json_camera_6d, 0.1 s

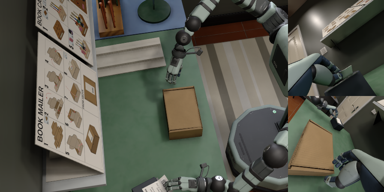R 149 -80 1861, 8 57 82, -50 73 -46, 36, tips 13 15 104, 18 64 105, 3 63 105, -11 64 102. L 98 355 1633, -86 20 46, 50 27 82, 0, tips 11 -35 103, 14 -42 105, 4 -44 104, -10 -45 101. Base. Camera 1653, -7 -55 -83
{"right": {"position": [0.149, -0.080, 1.861], "rotation": [0.862, 0.376, -0.340, -0.501, 0.733, -0.460], "gripper": 0.036, "thumb": [0.013, 0.015, 0.104], "index": [0.018, 0.064, 0.105], "middle": [0.003, 0.063, 0.105], "ring": [-0.011, 0.064, 0.102]}, "left": {"position": [0.098, 0.355, 1.633], "rotation": [-0.037, -0.942, 0.335, 0.503, 0.272, 0.820], "gripper": 0.000, "thumb": [0.011, -0.035, 0.103], "index": [0.014, -0.042, 0.105], "middle": [0.004, -0.044, 0.104], "ring": [-0.010, -0.045, 0.101]}, "base": [0.000, 0.000, 0.000]}

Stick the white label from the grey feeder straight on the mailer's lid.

{"right": {"position": [0.151, -0.082, 1.860], "rotation": [0.862, 0.376, -0.339, -0.501, 0.732, -0.462], "gripper": 0.035, "thumb": [0.013, 0.015, 0.104], "index": [0.018, 0.063, 0.105], "middle": [0.003, 0.063, 0.105], "ring": [-0.011, 0.064, 0.102]}, "left": {"position": [0.112, 0.332, 1.613], "rotation": [-0.036, -0.942, 0.334, 0.502, 0.272, 0.821], "gripper": 0.000, "thumb": [0.015, -0.046, 0.098], "index": [0.017, -0.032, 0.100], "middle": [0.004, -0.041, 0.103], "ring": [-0.010, -0.045, 0.101]}, "base": [0.000, 0.000, 0.000]}
